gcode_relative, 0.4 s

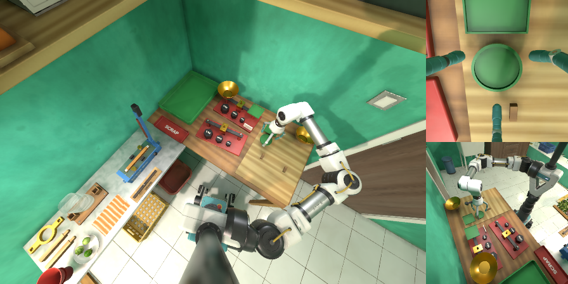R 590 -237 66, 0 0 -100, -75 -66 0, 102, tips 0 -57 200, 50 29 199, -50 29 199. Camera 122 7 935, 37 11 -92, 26 -96 -1

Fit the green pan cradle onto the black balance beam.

G91 G1 X2.1 Y-0.8 Z-11.5 A0.0 B0.0 C0.0 S91.6
M100 (thumb) 0.0 5.2 0.0
M100 (index) -4.5 -2.3 0.1
M100 (middle) 4.3 -3.7 0.0
